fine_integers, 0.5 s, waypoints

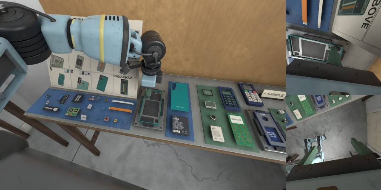R 285 -408 286, 0 0 -100, 0 -100 0, 110. L 543 90 30, 0 1 -100, 99 11 0, 0. Base. Head 16 50. Camera 213 21 416, 62 18 -76, 28 -96 0
28502,-40831,28614,31413,-7,27,11000,54317,8958,3038,-20944,-23316,-67,0,0,0,0,2786,8721

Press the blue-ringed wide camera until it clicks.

28624,-40830,28578,31415,-9,9,11000,52545,9254,4114,-21007,-23185,22,2600,2,-7,-1,2784,8722
